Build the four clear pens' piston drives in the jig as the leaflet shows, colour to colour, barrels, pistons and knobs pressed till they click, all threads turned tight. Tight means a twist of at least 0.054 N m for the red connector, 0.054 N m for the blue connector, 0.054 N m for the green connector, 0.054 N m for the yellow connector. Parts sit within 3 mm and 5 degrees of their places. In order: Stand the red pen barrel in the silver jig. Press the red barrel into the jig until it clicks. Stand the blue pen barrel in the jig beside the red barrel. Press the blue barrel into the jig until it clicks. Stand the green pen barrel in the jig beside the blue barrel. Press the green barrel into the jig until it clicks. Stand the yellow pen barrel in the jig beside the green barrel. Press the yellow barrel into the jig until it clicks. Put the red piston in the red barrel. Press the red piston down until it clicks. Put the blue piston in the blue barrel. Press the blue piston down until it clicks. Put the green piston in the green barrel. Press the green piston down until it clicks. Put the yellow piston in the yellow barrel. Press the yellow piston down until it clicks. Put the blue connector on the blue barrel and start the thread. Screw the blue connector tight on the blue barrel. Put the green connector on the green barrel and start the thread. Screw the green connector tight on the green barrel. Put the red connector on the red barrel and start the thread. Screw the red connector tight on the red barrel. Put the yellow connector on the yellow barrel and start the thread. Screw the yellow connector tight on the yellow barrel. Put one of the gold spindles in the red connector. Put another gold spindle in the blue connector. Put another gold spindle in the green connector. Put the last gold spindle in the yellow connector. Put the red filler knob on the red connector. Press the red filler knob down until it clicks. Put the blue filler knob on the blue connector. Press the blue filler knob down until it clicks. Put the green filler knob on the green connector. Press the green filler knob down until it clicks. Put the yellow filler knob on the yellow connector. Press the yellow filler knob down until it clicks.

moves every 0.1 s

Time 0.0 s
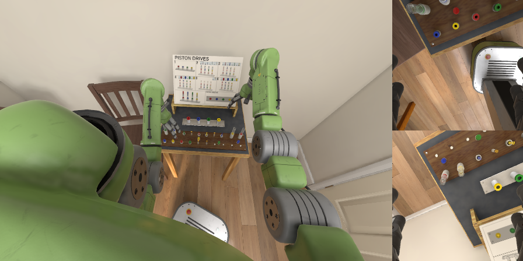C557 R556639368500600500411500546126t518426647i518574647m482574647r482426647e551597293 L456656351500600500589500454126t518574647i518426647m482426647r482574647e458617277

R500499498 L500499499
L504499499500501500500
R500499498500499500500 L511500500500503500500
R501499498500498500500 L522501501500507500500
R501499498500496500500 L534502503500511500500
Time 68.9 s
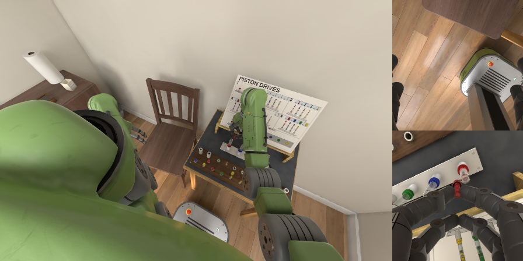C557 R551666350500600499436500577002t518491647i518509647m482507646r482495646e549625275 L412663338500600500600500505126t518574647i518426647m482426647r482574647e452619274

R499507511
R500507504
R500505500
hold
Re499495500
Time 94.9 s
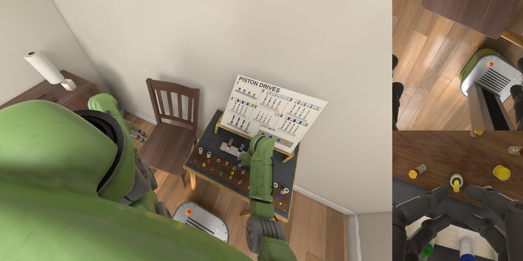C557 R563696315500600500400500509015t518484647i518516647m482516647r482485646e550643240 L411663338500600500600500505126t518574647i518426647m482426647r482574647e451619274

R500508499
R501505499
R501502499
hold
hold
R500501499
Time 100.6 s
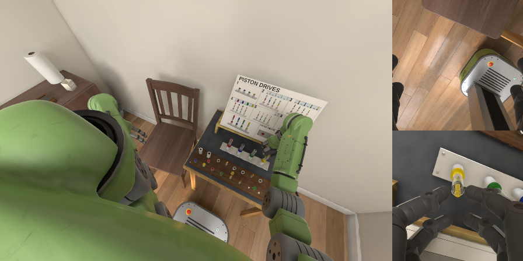C557 R594679329500600500400500509015t518485647i518516647m482515647r482486646e564632259 L411663338500600500600500505126t518574647i518426647m482426647r482574647e451619274

R500492500t500505500i500494499m500495500r500505500
R500493499t500505500i500494500m500494500
R500495498t500506500i500495500m500495500r500505500
R500498499t500505500i500495500m500494500r500505500
R500503499t500505500i500494500m500495500r500505500
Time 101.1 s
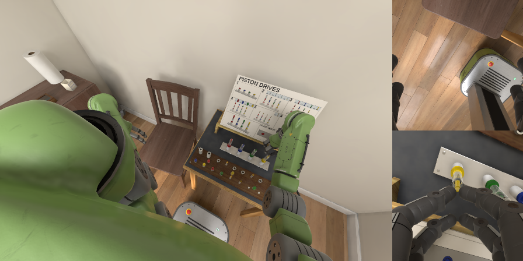C557 R594676329500600500400500509000t518492647i518509647m482508647r482491647e564631260 L411663338500600500600500505126t518574647i518426647m482426647r482574647e451619274

R500506498t500502500i500497500m500498500r500502500
R501507498t500511494i500484492m500484492r500515492
R501508497t500506497i500491496m500490495r500509496
R500509497t500505498i500492496
R500509497
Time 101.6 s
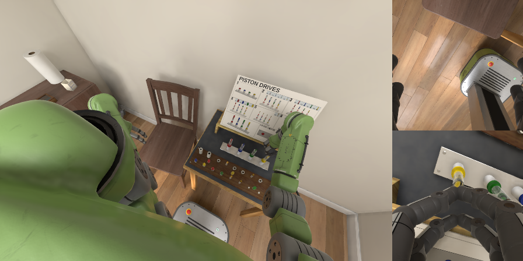C557 R594678330500600501400500509000t518496645i518504645m482505646r482494646e565631260 L412663338500600500600500505126t518574647i518426647m482426647r482574647e452619275

hold
R499509496t500506498i500492497m500490495r500510496
Ri500491497m500489495r500511495e499495496
Rt500507497i500489496m500487494r500512494
Rt500508496i500488495m500486493r500514493
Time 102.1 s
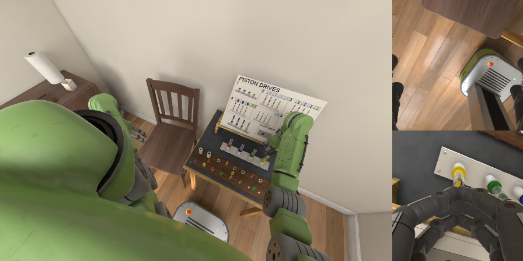C557 R595678330500600500400500509000t518496646i518504645m482505646r482494646e565631260 L412663338500600500600500505126t518574647i518426647m482426647r482574647e452619275

R499508497t500509496i500487494m500485492r500515493
R499502498t500510495i500486493m500484491r500516492
R498496498500499501500i500486493
R495491499500491500500t500505497i500493496m500491495r500509495
R489487499501483500500t500493500i500505500m500505499r500496499
